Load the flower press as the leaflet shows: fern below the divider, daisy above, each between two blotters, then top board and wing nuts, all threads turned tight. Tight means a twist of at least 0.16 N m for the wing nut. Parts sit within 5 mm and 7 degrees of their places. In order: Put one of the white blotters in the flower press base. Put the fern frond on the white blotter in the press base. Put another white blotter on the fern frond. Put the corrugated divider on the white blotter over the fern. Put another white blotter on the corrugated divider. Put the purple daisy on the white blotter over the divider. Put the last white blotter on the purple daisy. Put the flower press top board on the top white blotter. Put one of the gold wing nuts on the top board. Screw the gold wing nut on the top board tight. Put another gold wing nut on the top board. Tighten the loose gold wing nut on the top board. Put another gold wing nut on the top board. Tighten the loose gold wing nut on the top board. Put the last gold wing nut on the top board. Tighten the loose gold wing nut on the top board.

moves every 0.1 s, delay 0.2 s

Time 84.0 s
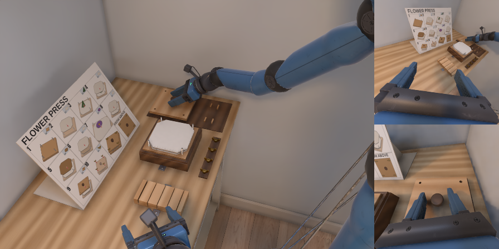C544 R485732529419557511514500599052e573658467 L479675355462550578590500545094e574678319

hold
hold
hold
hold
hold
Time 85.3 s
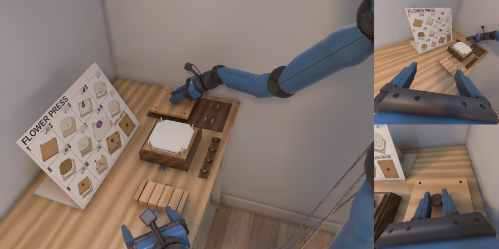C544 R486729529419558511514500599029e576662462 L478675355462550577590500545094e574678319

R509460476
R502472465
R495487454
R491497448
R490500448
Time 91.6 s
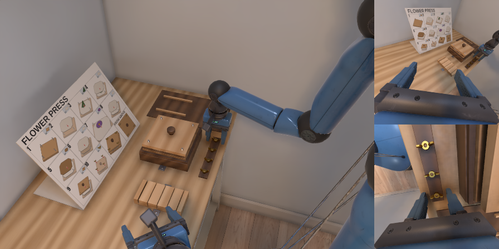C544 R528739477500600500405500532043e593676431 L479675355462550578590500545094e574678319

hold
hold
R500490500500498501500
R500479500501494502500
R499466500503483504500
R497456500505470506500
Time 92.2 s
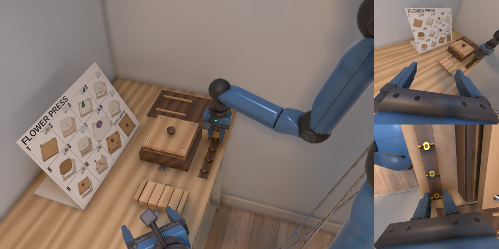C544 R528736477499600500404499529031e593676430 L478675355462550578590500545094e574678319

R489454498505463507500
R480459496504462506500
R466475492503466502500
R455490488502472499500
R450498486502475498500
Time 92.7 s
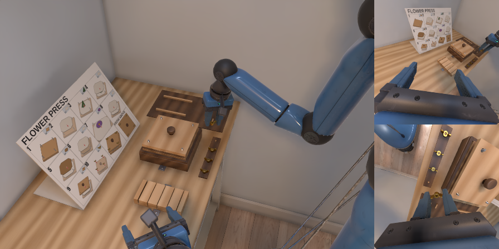C544 R522715476487599504405488471031e594677429 L479675355462550578590500545094e574678319

R450500485502476498500
R451499485501476498500
R451499486501476498500
R451499486502476497500
R451499487502476497500
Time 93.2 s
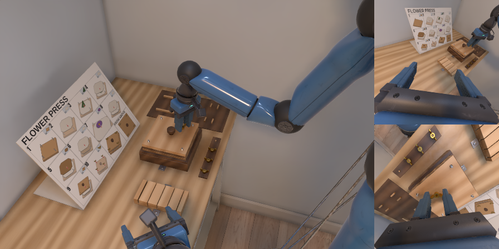C544 R494714468490600502429494430031e575671436 L478675355462550577590500545094e574678319

R453499487502477498500
R457500488501480498500
R469504491500485496500
R483506495499491495500
R493505499
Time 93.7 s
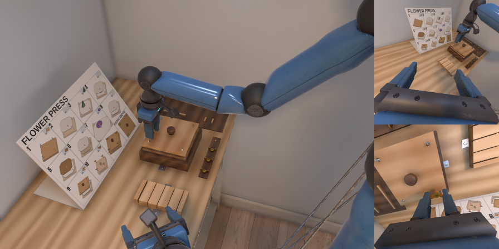C544 R471714462495600502461500408031e551657438 L478675355462550577589500545094e574678319

hold
hold
hold
hold
hold
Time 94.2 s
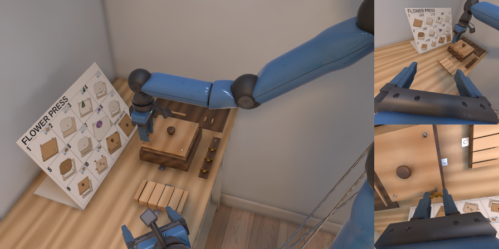C544 R466716461500600500469500405031e543651439 L479675355462550578590500545094e574678319

R502504499
R504507499499500499500
R503507500
R500505500500500500500
R500504500
R500503500
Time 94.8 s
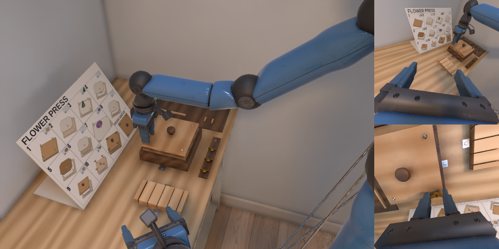C544 R467718460500600500469500405031e544651439 L479675355462550578590500545094e574678319

R501502500
hold
hold
hold
hold
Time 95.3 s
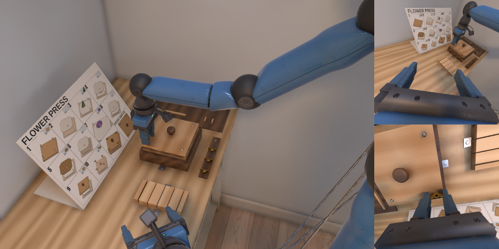C544 R467720460500600500469500405031e544651439 L478675355462550578590500545094e574678319

R500500500500500500517
hold
hold
hold
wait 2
R505500496
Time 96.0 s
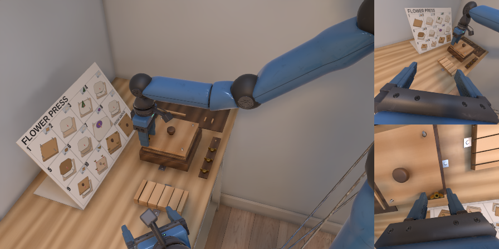C544 R467720460500600500469500405048e543651439 L479675355462550578590500545094e574678319

R514500490
R515499483
R506499478
R497500478
R493501482
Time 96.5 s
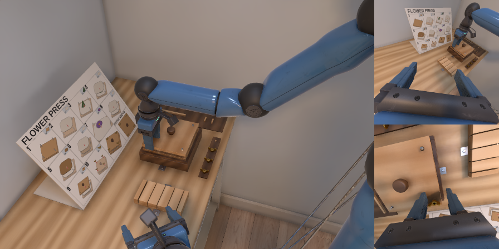C544 R472720455500600500469500405048e549656436 L479675355462550578590500545094e574678319

R487500490
R481500498
R476499505
R475499509
R481499513
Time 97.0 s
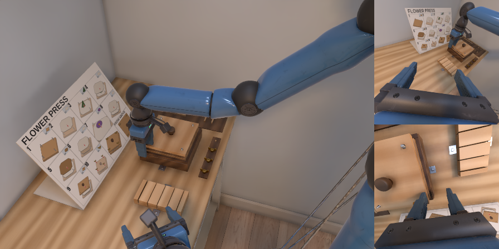C544 R466720449501600500469501405048e544652434 L479675355462550578590500545094e574678319

R492499515
R501499516
R506499515
R513500511
R520500504
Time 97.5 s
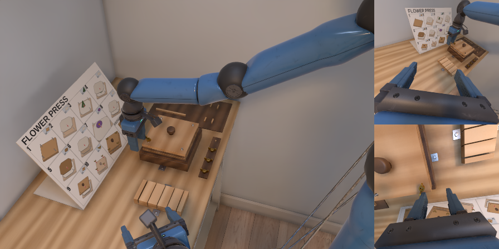C544 R459720456500600500469500405048e534640438 L478675354462550578589500545094e574678319

R525501497
R527501491
R521500487
R510500484
R501500484
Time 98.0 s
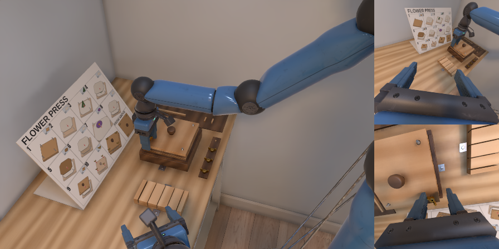C544 R470720456500600500469500405048e546654437 L478675355462550578590500544094e574678319

R495501484
R488501489
R480500496
R475499503
R474499509
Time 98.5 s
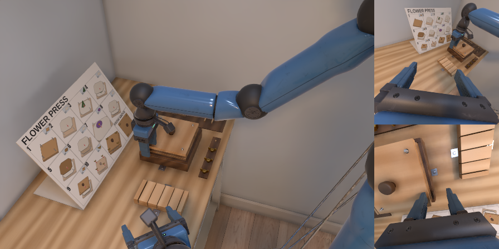C544 R468721449501600500469501405048e547655433 L479675355462550578590500545094e574678319

R481499513
R492499515
R501499516
R506499516
R513500511
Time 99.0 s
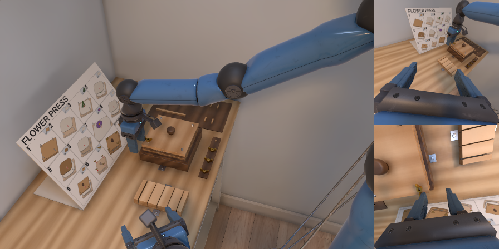C544 R459721454501600500469500405048e534640437 L478676355462550578589500545094e574678319

R521501504
R525501496
R527501491
R521500487
R510500484
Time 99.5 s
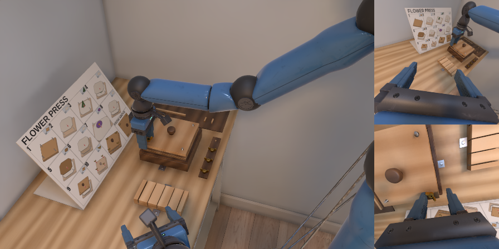C544 R467720457500600500469500405048e543651438 L478675355462550578590500545094e574678319

R500500484
R494501484
R488501488
R480500496
R475499504
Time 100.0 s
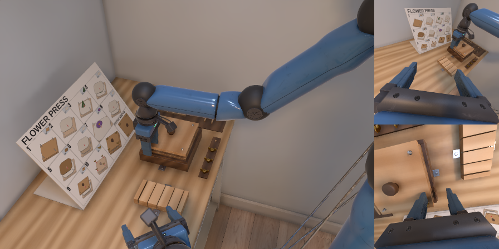C544 R470721450500600500469501405048e548656433 L479675355462550578590500545094e574678319

R475499509
R481499513
R492500515
R501499516
R506499516
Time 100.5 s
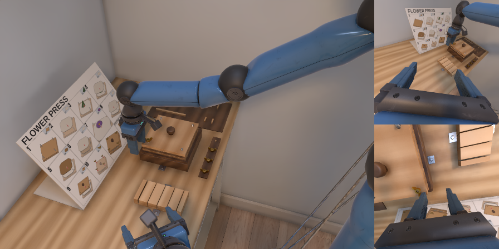C544 R459721453501600500469500405048e534641436 L478675355462550578589500545094e574678319

R507499512
R504500506
hold
hold
hold
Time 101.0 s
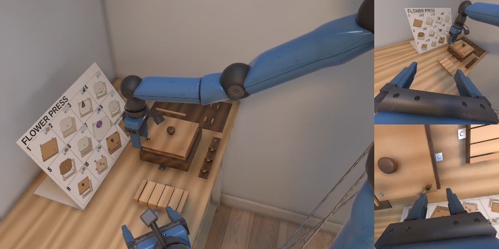C544 R461720458500600500469500405048e536642439 L479675355462550578590500545094e574678319

hold
hold
R502499500
hold
hold
hold
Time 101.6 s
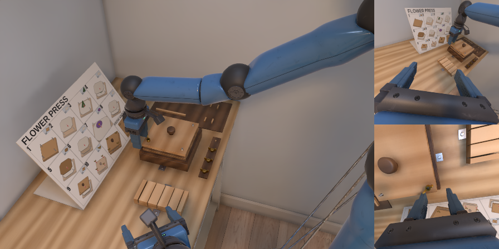C544 R461721458500600500469500405048e536642439 L478675355462550578590500545094e574678319

R511500498
R522500496
R527501492
R525500489
R514499486
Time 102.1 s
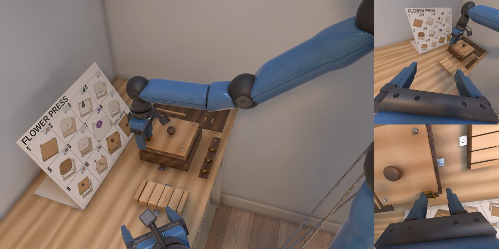C544 R466721457500600500469500405048e542649438 L478676355462550578590499545094e574678319

R504500484
R496501484
R491501486
R483499493
R477499500
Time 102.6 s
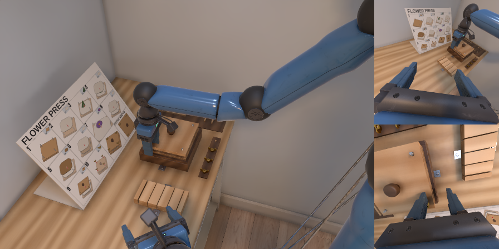C544 R471721451500600500469500405048e549657434 L479675355462550578590500545094e574678319

R475499507
R476499511
R486499514
R497499516
R505500516
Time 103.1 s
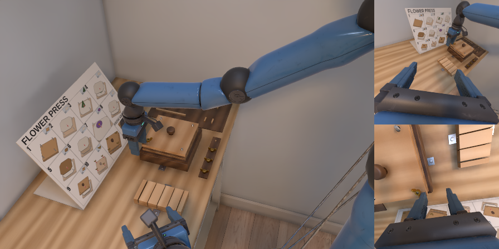C544 R460721451501600500469500405048e536643436 L479675355462550578589500545094e574678319

R509499515
R516500508
R523501500
R526501493
R525501488
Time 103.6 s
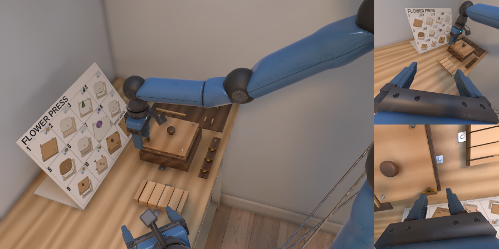C544 R462720458500600500469500405048e538645439 L478675355462550578590500545094e574678319

R515500485
R505500484
R497500485
R494501487
R499500500
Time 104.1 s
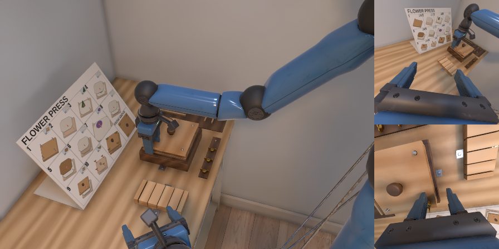C544 R472721452500600500469500405048e549657434 L479675355462550578590500545094e574678319

R506500514499501500500
R503500522499510500500
R495500523500520500500
R490499518500532500500
R489499511500541500500
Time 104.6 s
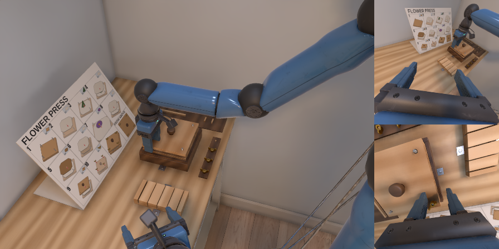C544 R471721456500600499459500409048e548656436 L479675355462550578590500545094e574678319

R493499505501543500500
R498499501501539500466
R501499500500524501500
hold
hold
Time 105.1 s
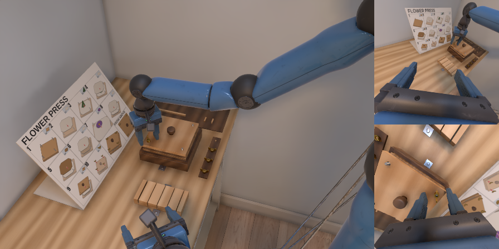C544 R467721460501600500412501453048e543651439 L478676355462550578590500545094e574678319

hold
hold
R500500500500501499500
R500500500500506500500
R500500500500513500500
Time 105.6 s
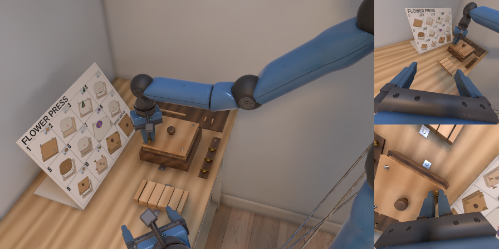C544 R468721460500600500409500460014e544651439 L478675355462550578590500545094e574678319

R501500500500523500500
R500499500500531500500
R500500500500536500500
R500500500500538500500
R500500500500539500500
